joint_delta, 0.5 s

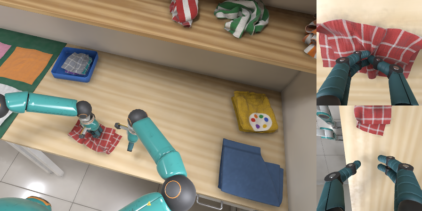R joints 143 81 -118 106 117 -66 40, 506 -242 915, 3 14 -99, 100 5 4, 39, tips 0 -29 146, 12 28 147, -12 27 146. L joints 133 29 -113 78 118 -61 -31, 535 -28 805, 0 -2 -100, 10 99 -2, 0, tips 0 5 142, 12 -6 144, -12 -6 144. Torso joints 380. Base. Camera 141 -401 1842, 53 8 -84, 25 -97 6

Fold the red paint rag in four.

R500500500500500500500499t500500500i500500500m500500500 L492495497498496507502500t500486493i500512495m500512495
